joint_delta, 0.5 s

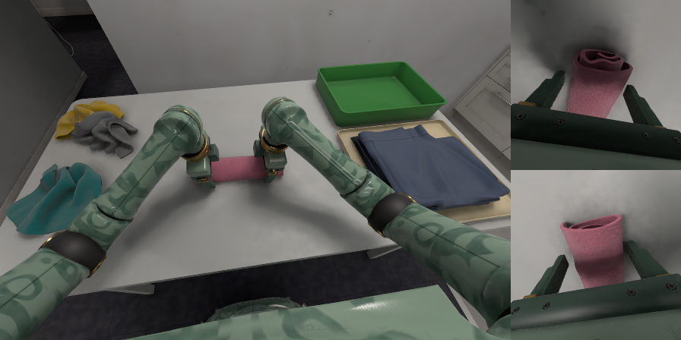R joints 48 15 -42 102 80 -132 6, 518 -87 27, 20 10 -98, -98 0 -20, 89. L joints 49 14 -45 101 79 -130 6, 522 74 27, 21 -10 -97, 98 -1 21, 89. Torso joints 234. Base. Head -8 56. Camera 183 -10 505, 55 -8 -83, -14 -99 0

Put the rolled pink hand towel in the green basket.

R498500499501493505497471 L499500500497496505495470 B500500500
